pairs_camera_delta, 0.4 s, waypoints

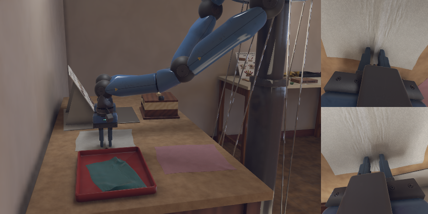R -254 106 1424, -1 97 24, -98 3 -17, 25. L -223 149 1253, -1 97 24, 98 -3 18, 22. Base. Camera 460, 1 -97 -24

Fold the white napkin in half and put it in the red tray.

R: position x=-1 y=+4 z=+1 rotation rx=-0.3 ry=-0.3 rz=-0.1 grip=-4 | L: position x=-1 y=+3 z=+0 rotation rx=+0.0 ry=-0.1 rz=-0.2 grip=-6 | base forward=+0 left=+0 turn_left=+0.0
